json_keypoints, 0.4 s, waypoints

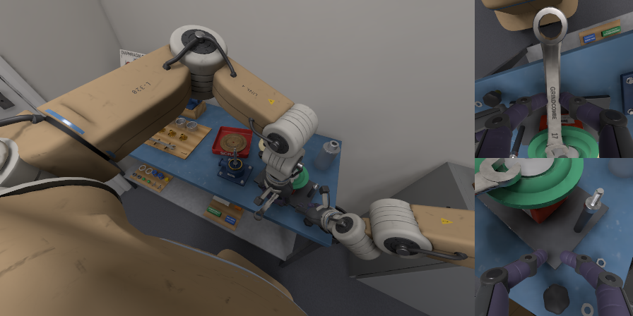R 417 -39 56, 52 34 -79, 55 -84 0, 14, tips 0 -16 146, 0 15 146. L 350 70 111, 11 -3 -99, 17 99 -1, 11, tips 0 13 145, 0 -14 145. Base. Head 32 50. Camera 88 41 601, 54 34 -77, 53 -85 0
{"right": {"points": [355.0, -79.4, 150.6, 407.7, -24.7, 56.2, 426.3, -53.2, 56.2], "thumb": [0.0, -15.7, 146.1], "index": [0.0, 14.9, 146.5]}, "left": {"points": [337.3, 73.9, 229.8, 353.0, 85.5, 110.4, 347.9, 55.3, 110.7], "thumb": [0.0, 13.3, 144.6], "index": [0.0, -13.9, 145.4]}, "base": [0.0, 0.0, 0.000], "head": [0.559, 0.870]}

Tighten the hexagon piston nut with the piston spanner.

{"right": {"points": [355.3, -79.2, 152.0, 408.0, -24.4, 57.6, 426.8, -53.2, 57.6], "thumb": [0.0, -15.4, 145.8], "index": [0.0, 15.3, 146.6]}, "left": {"points": [336.2, 74.0, 231.3, 351.5, 80.6, 112.1, 348.2, 60.9, 112.2], "thumb": [0.0, -10.9, 131.5], "index": [0.0, 23.0, 122.4]}}
